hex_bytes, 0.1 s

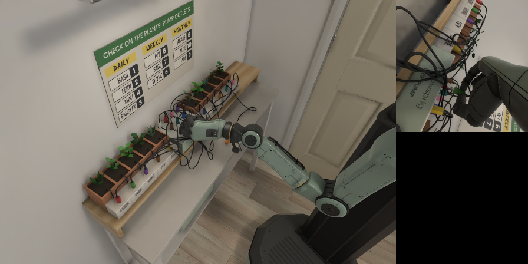R -38 682 725, -55 15 82, -84 -13 -53, 0, tips 24 41 128, 26 67 130, 8 54 76, -14 51 67. Base. Camera 884, 0 72 70, 100 0 0

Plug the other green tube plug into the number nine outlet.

8078198248147C5802FFF800800800800800800800800800800800800800800800
